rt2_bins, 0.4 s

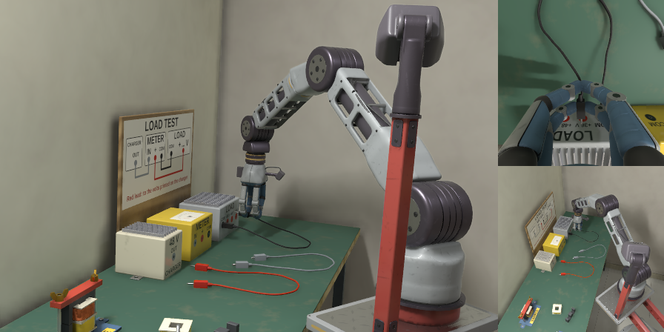R 960 -81 81, 0 1 -100, -58 81 0, 0, tips 19 -4 146, 18 4 147, -18 11 145, -18 -12 146. Base. Camera -388 990 492, 78 -61 -16, -61 -79 6

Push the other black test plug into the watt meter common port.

0 87 190 127 128 129 127 254 128 128 128 128 128 129 128 128 129 128 128 128 128 128 128
